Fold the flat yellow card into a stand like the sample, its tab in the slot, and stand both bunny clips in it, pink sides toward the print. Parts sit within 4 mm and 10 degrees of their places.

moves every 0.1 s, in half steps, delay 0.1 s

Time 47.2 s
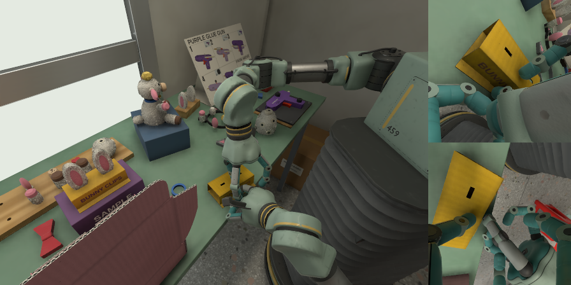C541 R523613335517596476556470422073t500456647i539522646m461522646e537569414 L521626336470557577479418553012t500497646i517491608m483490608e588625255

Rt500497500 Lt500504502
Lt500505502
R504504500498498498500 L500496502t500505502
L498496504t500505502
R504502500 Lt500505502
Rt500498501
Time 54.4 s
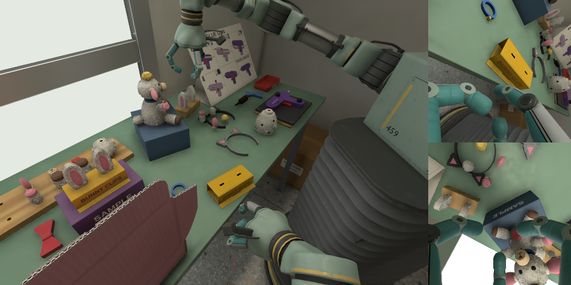C541 R480571414490599501450496414049t500467634i528516633m472516633e549534441 L520613315469557576479418553010t500500647i517490609m483490608e590616240

R454580598503544512500
R458590589501540512500
R463600581501536512500
R467600568501530510500
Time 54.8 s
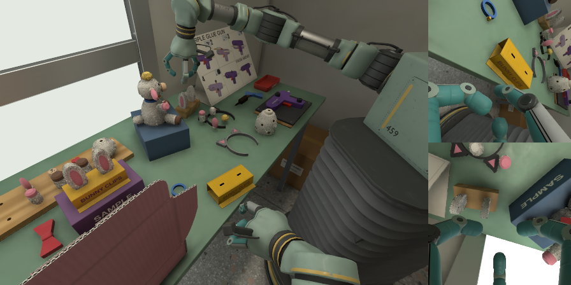C541 R472583432484599506428493430049t500467634i528516633m472516633e548543444 L520613315469557576479418553010t500500647i517490609m483490608e590616240

R479574545501520508500
R490538523
hold
hold
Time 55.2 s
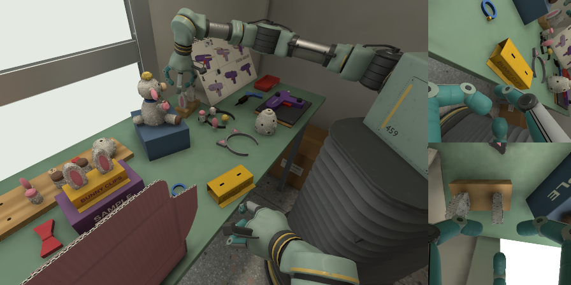C541 R466599443480598509418489443049t500467634i528516633m472516633e547551445 L520613315470557576479418553010t500500647i517490609m483490608e590616240

hold
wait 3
R504496496 L502498498
hold
hold
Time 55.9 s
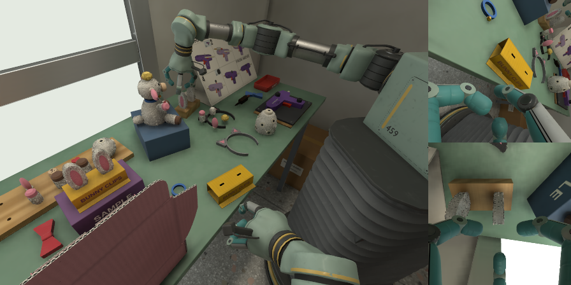C541 R466599443480597510418489443049t500467634i528516633m472516633e548552445 L520613315470557576479418553010t500500647i517490609m483490608e590616240

hold
R504516500
R504540500
R504562500500502500500
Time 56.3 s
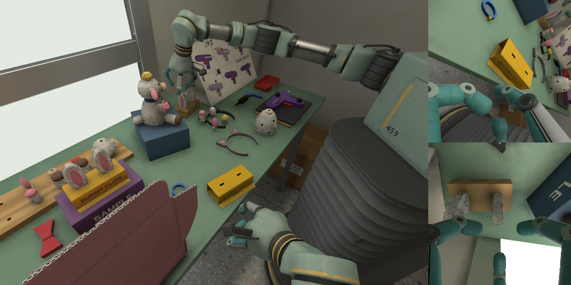C541 R466601443480597510418489443049t500467634i528516633m472516633e547552445 L520613315469557576479418553010t500500647i517490609m483490608e590616240

R502570500
R504560498
R504544498
R504524498
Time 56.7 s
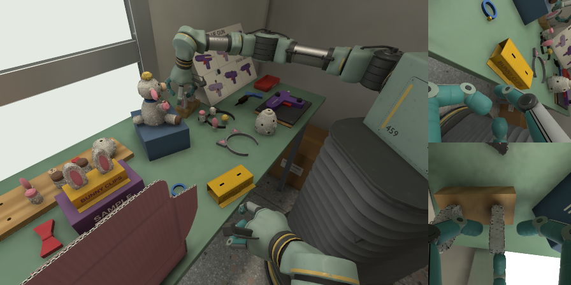C541 R466612443480598510418489444049t500467634i528516633m472516633e548558446 L520613315470557576479418553010t500500647i517490609m483490608e590616240

hold
hold
Rt500504499i496498499m504498499
Rt500505499i496497499
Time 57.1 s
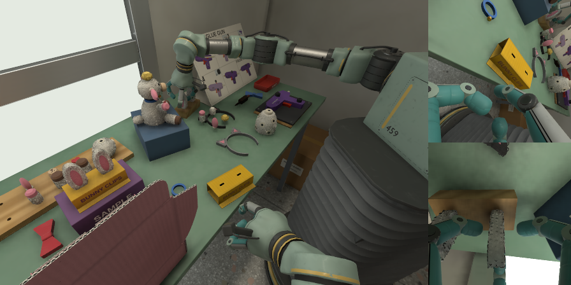C541 R466614443480597510418489444049t500468634i528516633m472516633e548560447 L520613315469557576479418553010t500500647i517490609m483490608e590616240

Rt500504499
Ri496497500m504497500
Rt500505500i496498500m504498500
Rt500507500i496498500m504498500
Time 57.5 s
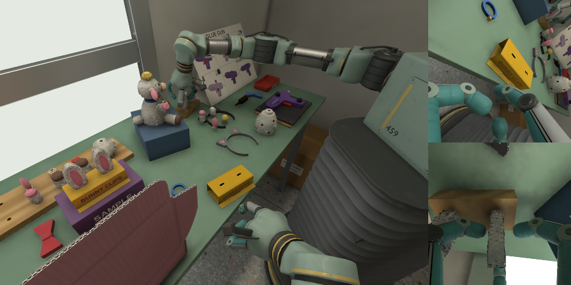C541 R466614443480597510418489444039t500472633i524513633m476514632e548560447 L520613315469557576479418553010t500500647i517490609m483490608e590616240

Rt500505500i496498500m504498500
Rt500503500i496498500m504498500
Rt500502500i496498500m504497500
Rt500503500i496498500m504497500
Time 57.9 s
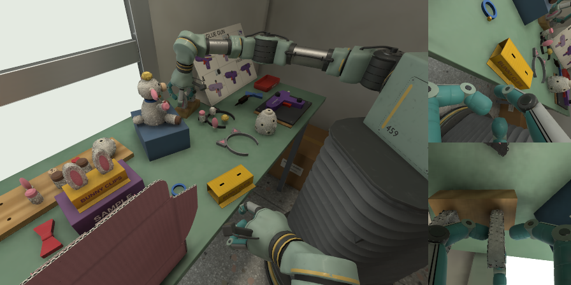C541 R466614443480597510418489444028t500478633i519511633m481511632e548560447 L520613315469557576479418553010t500500647i517490609m483490608e590616240

Rt500503500i496498500m504497500
Rt500504500i496498500m504498500
Rt500504500i496498500m504498500
Rt500504500i496498500m504498500
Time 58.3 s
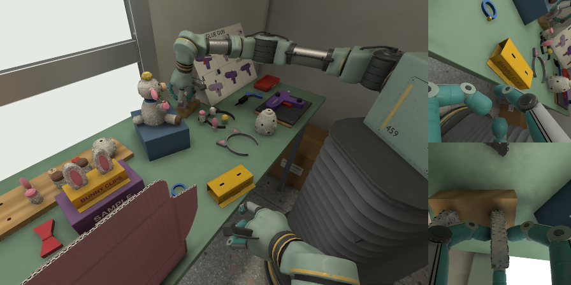C541 R466614443480597510418489444019t500482633i515509633m485508632e548560447 L520613315469557576479418553010t500500647i517490609m483490608e590616240

Rt500504500i496497500m504498500
Rt500499500i500499500m504498500
Rt500502498i497498498m502499498
Ri497498497
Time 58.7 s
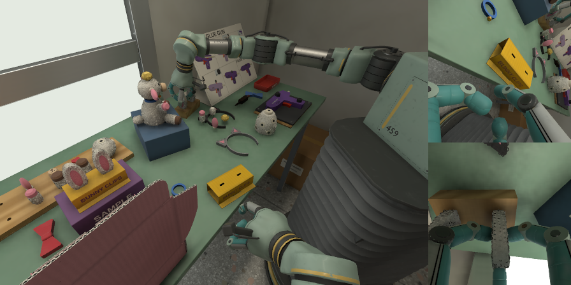C541 R466614443480597510418489444015t500483634i513508634m488507633e548560447 L520613315469557576479418553010t500500647i517490609m483490608e590616240

hold
hold
R508454495500498500500
R515414486
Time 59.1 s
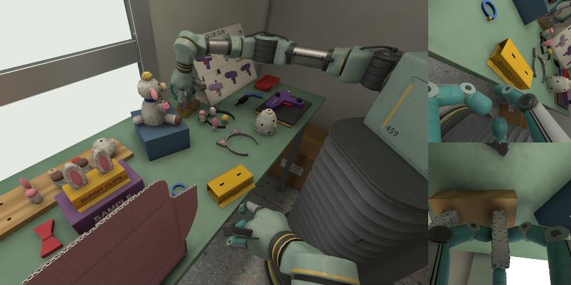C541 R466614443480598510418489444014t500484633i513508633m488507632e548560447 L520613315470557576479418553010t500500647i517490609m483490608e590616240

R534394466500494500500
R558406441500488500500
R578430423500484498500
R587446414500482498500e522486532
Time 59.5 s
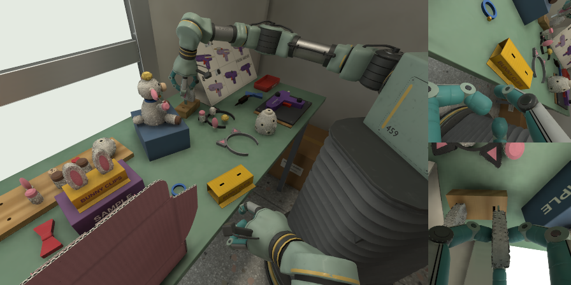C541 R471599437479597509420489440014t500484633i513508633m488507632e550553450 L520613315469557576479418553010t500500647i517490609m483490608e590616240

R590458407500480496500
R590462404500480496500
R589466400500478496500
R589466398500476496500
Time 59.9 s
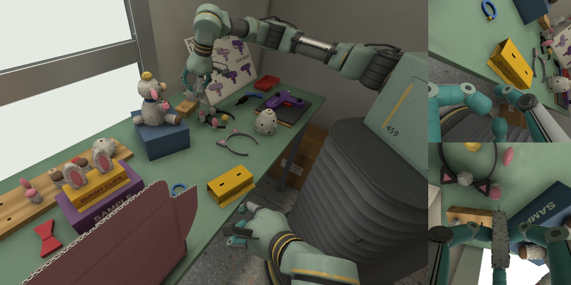C541 R486592422480598507427490432014t500484633i513508633m488507632e555550456 L520613315470557576479418553010t500500647i517490609m483490608e590616240

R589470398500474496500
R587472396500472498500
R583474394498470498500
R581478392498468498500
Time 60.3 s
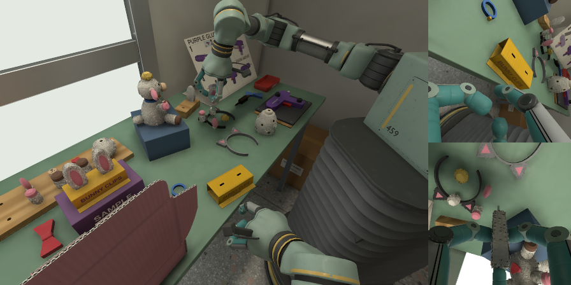C541 R498588407480598505437491423014t500484633i513508633m488507632e555548455 L520613315470557576479418553010t500500647i517490609m483490608e590616240

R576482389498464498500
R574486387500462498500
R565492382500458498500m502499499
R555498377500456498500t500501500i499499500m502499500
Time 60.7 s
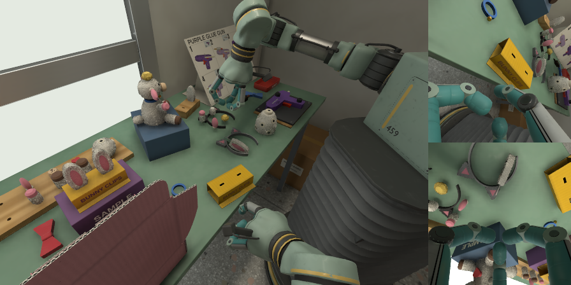C541 R512585386480598499456490411010t500485632i510506631m489506631e551546450 L520613315470557576479418553010t500500647i517490609m483490608e590616240

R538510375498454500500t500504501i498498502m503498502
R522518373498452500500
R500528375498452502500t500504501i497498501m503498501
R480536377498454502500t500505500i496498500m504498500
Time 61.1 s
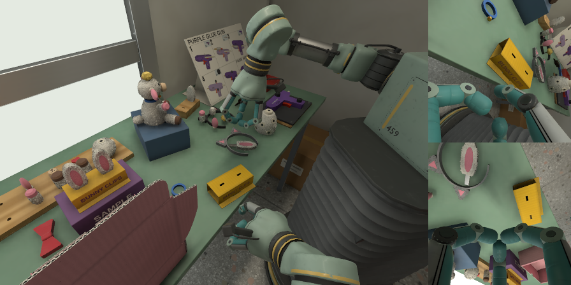C541 R518586368481598495477490403005t500488632i509505632m491505633e544547437 L520613315469557576479418553010t500500647i517490609m483490608e590616240

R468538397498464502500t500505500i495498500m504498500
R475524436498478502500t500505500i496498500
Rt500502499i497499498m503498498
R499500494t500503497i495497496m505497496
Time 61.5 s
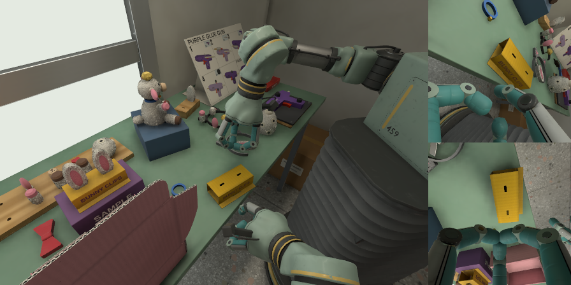C541 R513592349482598490500490400000t500492634i507504634m493504634e538550422 L520613314470557576479418553010t500500647i517490609m483490608e590616240

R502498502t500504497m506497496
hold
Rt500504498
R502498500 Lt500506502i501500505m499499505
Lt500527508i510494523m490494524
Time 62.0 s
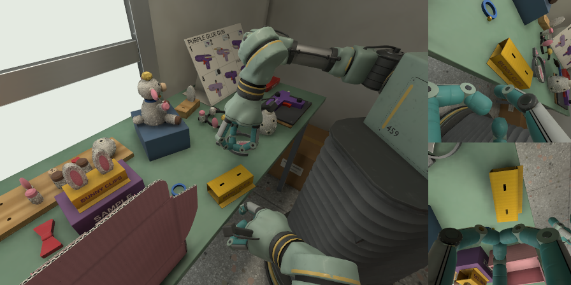C541 R513593349481598490500490401000t500493633i507503634m494504634e538550422 L520613315469557576479418553010t500500647i517490609m483490608e590616240

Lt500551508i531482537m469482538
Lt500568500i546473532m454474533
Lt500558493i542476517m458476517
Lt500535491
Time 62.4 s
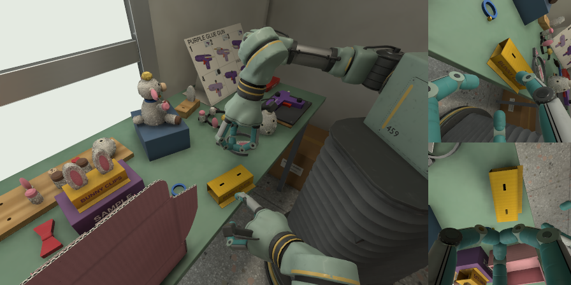C541 R513593349481598490500489401000t500493633i507503634m494504634e538550422 L520613315469557576479418553080t500547655i542476645m458475645e590616240

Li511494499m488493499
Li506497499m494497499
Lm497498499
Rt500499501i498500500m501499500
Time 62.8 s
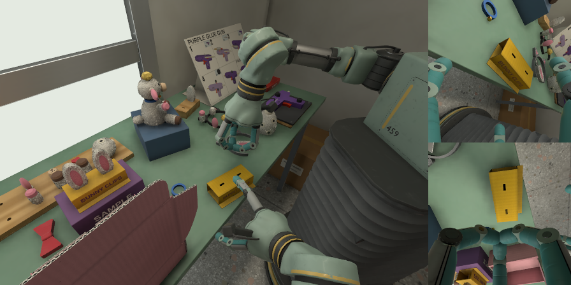C541 R513593349481598490500490401000t500493633i507503634m494504634e538550422 L520613315469557576479418553142t500581647i570460647m429459647e590616240

Rt500482511i510507508m489506508
Rt500460517i535521517m465520517
Rt500438513i552530515m448530515
Rt500448505i553530505m447530505
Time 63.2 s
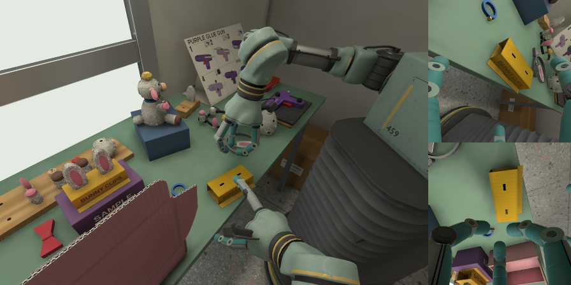C541 R513593349481598490500490401044t500467648i525515647m475514647e538550422 L520613315469557576479418553142t500582646i571459647m429459647e590616240

Rt500466497i536520496m464521496
Rt500482496i519511495m481511495
Rt500491497
Rt500496499i503502499
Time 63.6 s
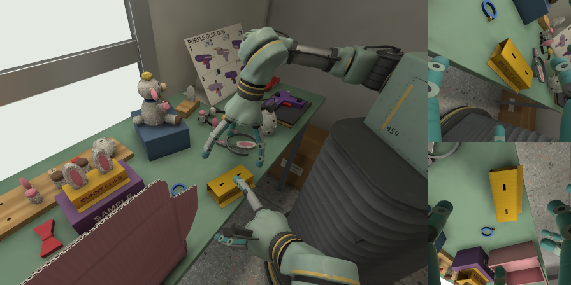C541 R513593349481598490500490401142t500421647i570540647m431540647e538550422 L520613315469557576479418553142t500582646i571459647m429459647e590616240

hold
L502496498
L505496489500498500500 B500498497
L508498477500496500500 B499496492
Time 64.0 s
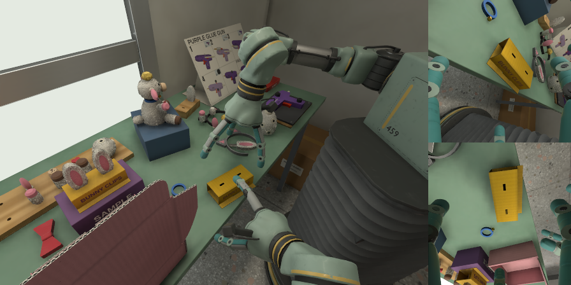C541 R513593349481598490500490401142t500418647i571541647m429541647e538550422 L520613314470557576479418553142t500582646i571459647m429459647e590616240

L510498467500494500500 B499494487
L513496454500492500500 B499492484
L514496442500492500500 B499491482
L513498436500490500500 B499490480
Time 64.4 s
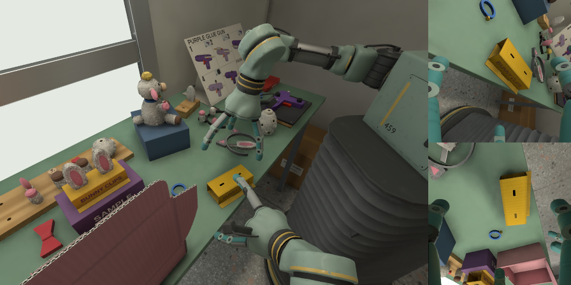C541 R513593357481598490496490401142t500418647i571541647m429541647e541550428 L520613316470557577479418553142t500582646i571459647m429459647e590615241

L515498432500490500500 B499490479
L515498434500490500500 B498490480
L513496440500492500500e535496472 B498491483
L512498448500492500500e530498477 B499493486
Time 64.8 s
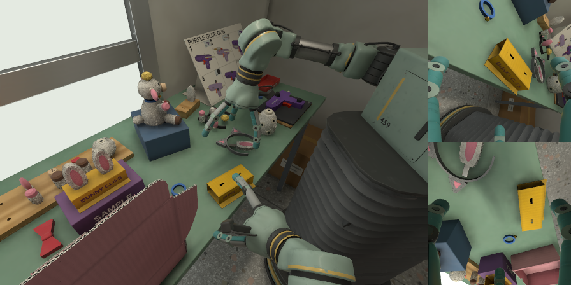C541 R514593369481598491490489401142t500418647i571541647m429541647e546550438 L519613316470557577479418553142t500582646i571459647m429459647e591614241

L510498461e520498484 B500495490
L505500473 B500497494
L503498488500498500500
hold
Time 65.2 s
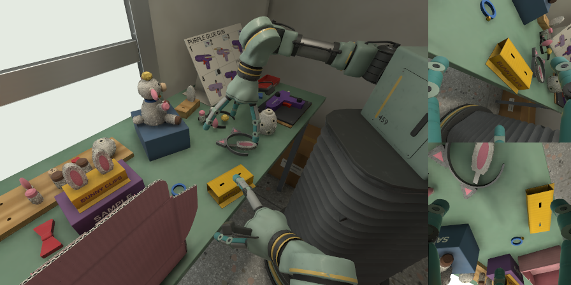C541 R515593374480598492488489401142t500418647i571541647m429541647e549551443 L519613315470557577479418553142t500582646i571459647m429459647e592614242

hold
hold
hold
R492496519500506500500t500503500i497498500m503498500 L504482518489510509500t500496501i497501500m503502500
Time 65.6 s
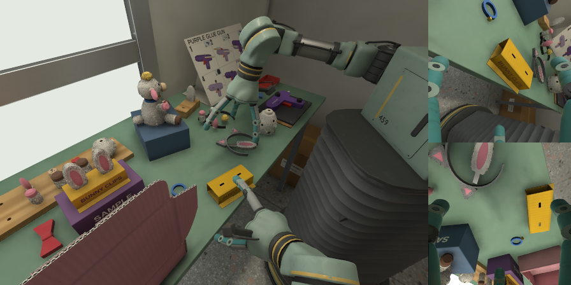C541 R515593374480598492488490401142t500418647i571541647m429541647e549550444 L520613315469557576479418553142t500582646i571459647m429459647e592614242

R484494538500510500500t500511500i490494500m510494500 L508466533480520518500t500487501i489506500m510506500
R476492553500514500500t500511500i490494500 L509454547473528525500t500488500
R474492557500516500500t500510499i491495499m509495499 L512454553469530528500t500490499i491505499m509505499
R474492557500518500500t500507499i491495499m509495499 L512454553469530528500t500494499i492505499m508505499
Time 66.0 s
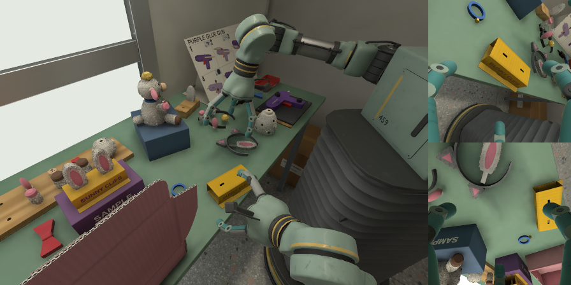C541 R512592379480598493482490402126t500429647i561535647m438536647e550550446 L520609320472562573493423563125t500570647i561465647m439465647e587610242

R474492557500518500500t500506500i490495500m509495500 L512458551469532528500t500495500i491505500m509505500
R474492555500516500500t500505500i489494500m510494500 L512462551471532525500t500495500i490506500m510506500
R474494555500516500500t500506500i489494500m511494500 L512466551471534525500t500494500i490506500m510506500
R474494555500516500500t500507500i490494500m510494500 L512468551470534523500t500493500i490506500m510506500
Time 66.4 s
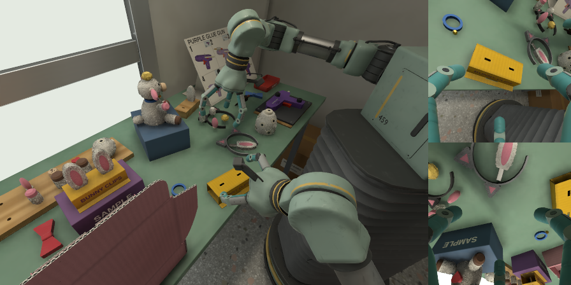C541 R507591389480598495473490404104t500436647i550529647m449529647e552550451 L522603328474570566517436575104t500563647i551471647m449471647e576601244

R474494557502518502500t500508500i490494500m510494500 L510470551470536523500t500492500i490506500m510506500
R474492555502516502500t500508500i490494500m510494500 L510474551470538521500t500492500i490506500m510506500
R474492555502516502500t500508500i490494500m510494500 L512476551472538521500t500492500i490506500m510506500
R474492555500516500500t500509500i490494500m510494500 L512478551472538521500t500492500i491505500m509505500
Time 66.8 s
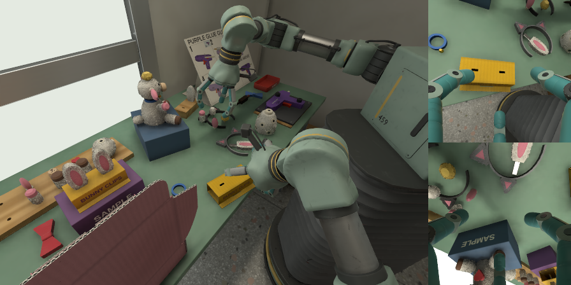C541 R502591398479598498464490407080t500446647i538522647m461522647e554549455 L524599336477578559540453578080t500554647i539478647m461477647e566591249

R474492555500518500500t500509500i490494500m510494500 L512480551472538521500t500492500i495502500m505502500e449450548
R474492555500518502500t500512500i496497500m506497500 L512482551474540519500t500488500i496502500m504502500
R474492555500516502500t500512500i496497500m505497500 L512484551474540517500t500488500
R474492555500516502500t500512500i497498500m503498500 L512486551473542515500t500495499i491505498m509505498
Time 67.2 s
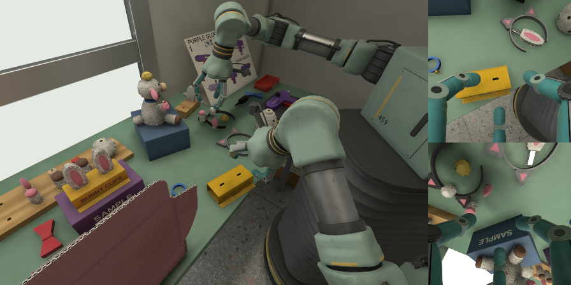C541 R498590406479598500456490411059t500456647i529517647m470517647e556548458 L525596344480583552559469574065t500545647i533481647m467481647e557582256

R474492555500516502500t500501499m503498499 L510488551473542515500t500498500i499501500m501501500
R474492555500516502500t500502499i493497498m506496498 L510490551475542515500t500498500
R474492553500516502500t500501500i499500500m501500500 L510492551475542515500
R474492553500518502500t500506500i497498499m503498500 L512494551475544513500i502499500
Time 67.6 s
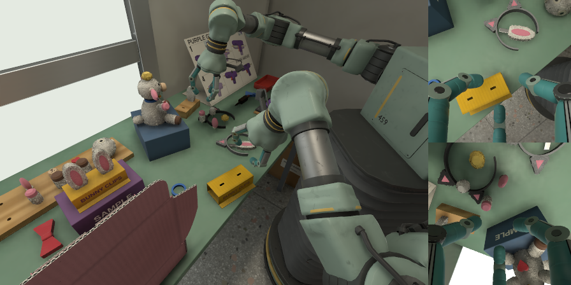C541 R493589417478598502447490416046t500464646i525514646m475514646e558548460 L527595353484589542580487559055t500537647i530483647m470483647e551572265

R474492553502518502500m502499500 L511496549475544511500
R476492553502518502500t500502501i502501501m499501501 L511498549477544509500
R476492553500516502500t500501501 L511500549477546509500
R474490553500516502500t500501500 L511502549479546508500e482466570
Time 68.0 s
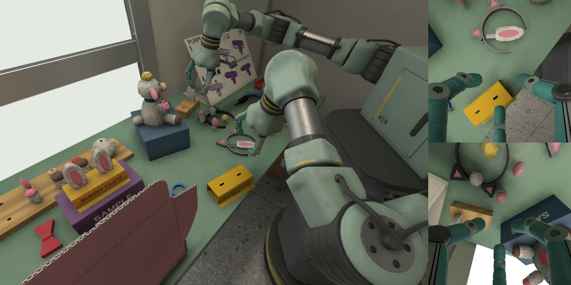C541 R488588426478597504439490422042t500469647i524514646m476514646e559547461 L528595362488594532593499538055t500536647i531482647m469482647e546564276

R474490553500516502500 L512504551479546506500
R474490553500516502500 L512506551479546506500
R476492553500516502500m499500500 L511510549478546504500
R476492553500516502500 L511512549480546504500
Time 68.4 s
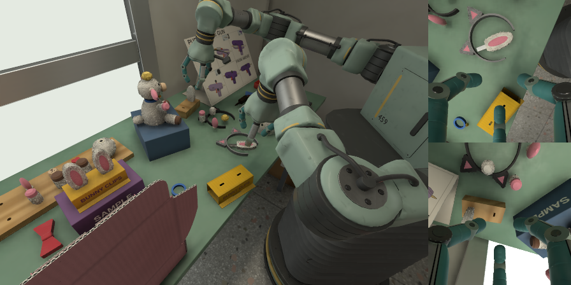C541 R483587435478597506432489428044t500470646i526515647m475515647e559546461 L530596370492597523599506511055t500536647i531482647m469482647e543557288

R476492553502516504500 L511514549480548502500
R473494551502516504500 L509516549482548500500
R475498549502516504500 L511522549482548498500
R477506547500516502500 L509530547482546498500
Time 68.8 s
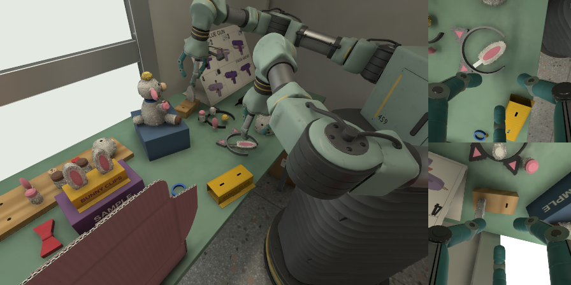C541 R479586445477597508426488434044t500470646i526515647m474515647e558545461 L532599378496599513598506483055t500536647i531482647m469482647e542552300

R479512545500514502500 L511538547482544498500
R479516543500514502500 L509548543484542498500e507514578
R480516540500512502500 L510554539486540498500
R487512528500510502500 L507544525492528499500
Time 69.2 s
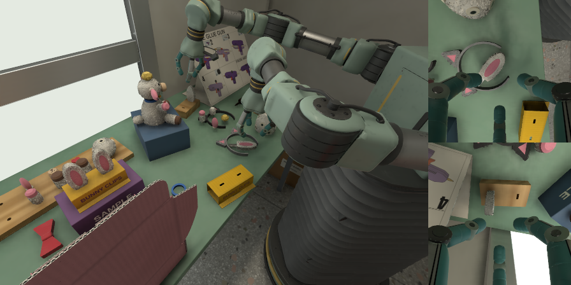C541 R475589453477597510420487441044t500470646i526515647m474515647e557546458 L533606386500600503591502458055t500536647i531482647m469482647e543550313

hold
hold
L504498500
hold
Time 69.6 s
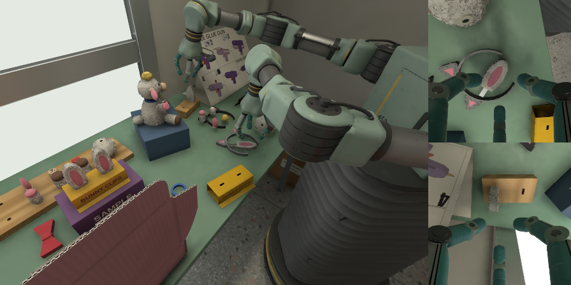C541 R473590455477597511419487443044t500470646i526515647m474515647e556547457 L533611388500600500586500450055t500536647i531482647m469482647e544553318

hold
hold
L498528496498496500500t500502500i501499500m498499500
L493554495498492500500
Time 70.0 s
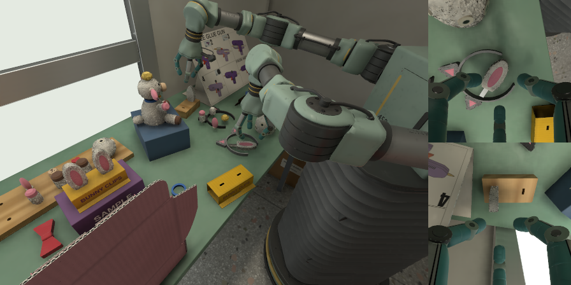C541 R473590455477597511419487443044t500470646i526515647m474515647e556547457 L533611389500600500587500450055t500536647i531482647m469482647e544553319

L493566495
R504496498 L496554496
L500540498
L504530498
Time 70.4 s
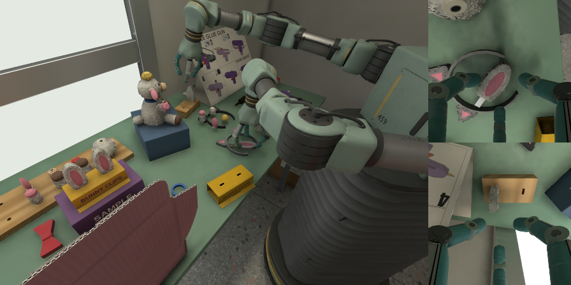C541 R473591455477597511419487443044t500470646i526515647m474515647e556547457 L532621388500600499588499453059t500538647i532481647m467481647e544558319

L504524498
L502520498
hold
L502506498
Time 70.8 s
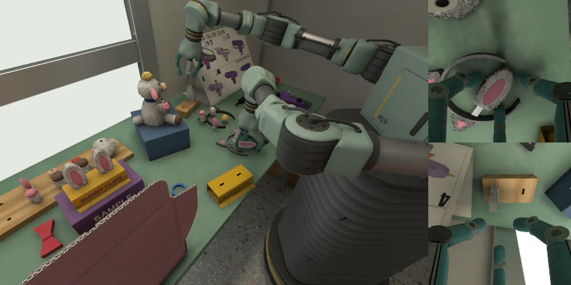C541 R473590455477597511419487443044t500470646i526515647m474515647e556547457 L532625388500600499588499453059t500538647i532481647m467481647e544561319

hold
Lt500496500i497502500m504502500
Lt500495500i496502500
Lt500495500m505502500
Lt500495500i496502500m505502500
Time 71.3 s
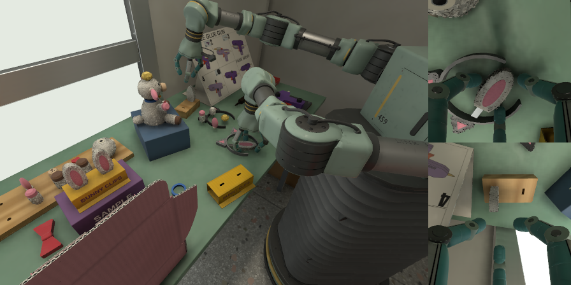C541 R473590455477597511419487443044t500470646i526515647m474515647e556547457 L532626388500600500588500453054t500535647i530482646m469482647e544562319

Lt500495500i496502500m504503500
Lt500495500i496502500m504503500
Lt500495500i496502500m504503500
Lt500495500i501500500m504503500
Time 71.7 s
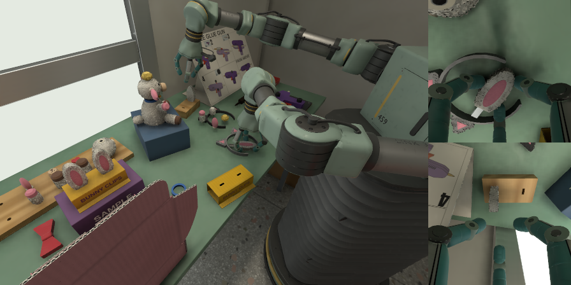C541 R473590455477597511419487443044t500470646i526515647m474515647e556547457 L532626388500600500588500453045t500530647i527484646m473484647e544562319

Lt500499499i499501499m502501499
Lt500496498i494504498m506503498
Li492505498m505502498
Li493504499
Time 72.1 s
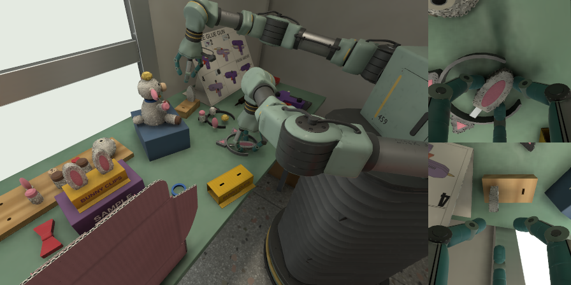C541 R473590455477597511419487443044t500470646i526515647m474515647e556547457 L532626388500600500588500453042t500527646i527484646m475486646e544562319

Li494504499
hold
Lm504501499
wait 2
L502492498
L502482498
